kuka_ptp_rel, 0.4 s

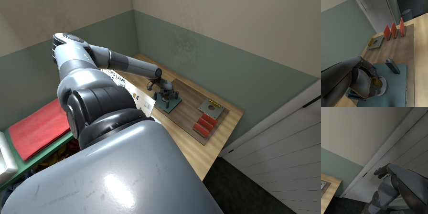R joints 105 45 -60 74 -105 92 -130, 601 2 561, 0 0 -100, 100 0 0, 96, tips 17 -13 122, 29 106 123, 6 107 125, -18 107 121. L joints -28 87 -8 103 112 -24 -46, 394 501 66, 1 0 -100, -89 46 0, 19, tips 16 -28 123, 25 -63 124, 6 -63 124, -13 -42 57. Torso joints 754. Base. Head 59 55. Camera 87 62 698, 30 49 -82, 86 -51 0

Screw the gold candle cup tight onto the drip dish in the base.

L: PTP_REL {A1 1.33, A2 -1.10, A3 -1.27, A4 -0.79, A5 -0.83, A6 -0.24, A7 -0.18}
L: GRIP(3.9)
L: SET_thumb({thumb_x 1.7, thumb_y -1.5, thumb_z 0.1})
L: SET_ring({ring_x -0.2, ring_y -1.8, ring_z -1.4})
